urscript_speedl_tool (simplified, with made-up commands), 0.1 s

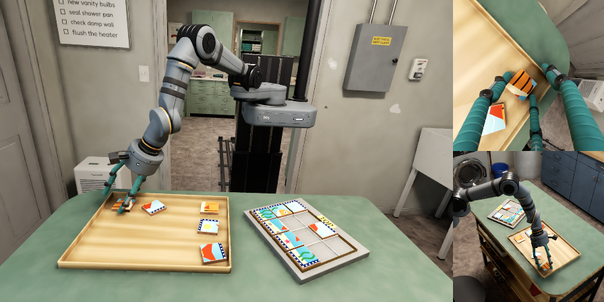R -304 440 654, -50 86 1, -86 -50 1, 76. Base. Camera 475, 2 37 93, 100 -6 0

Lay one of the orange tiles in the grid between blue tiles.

speedl(in_tool([0.000, 0.000, 0.000, 0.00, 0.00, 0.00]), a=5)
rq_move(130)
set_base([0.000, 0.000, 0.00])
